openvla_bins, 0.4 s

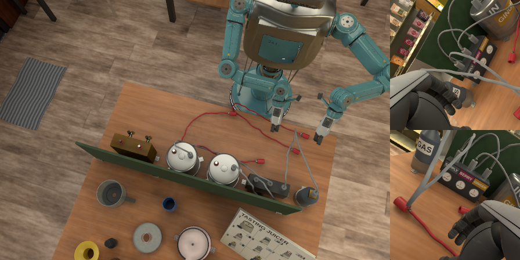R 430 -25 1616, 23 39 89, -40 87 -28, 31, tips 15 24 124, 21 70 125, 4 70 125. L 572 27 1417, 22 42 88, 54 -80 25, 31, tips 15 -24 124, 21 -70 125, 4 -70 125. Base. Camera 2409, -5 -32 -94

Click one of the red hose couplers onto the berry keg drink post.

128 128 128 128 128 128 81 128 128 128 128 128 128 128 128 128 128 128 128 128 128 128 82 128 128 128 128 128 128 128 128 128 103 204 128
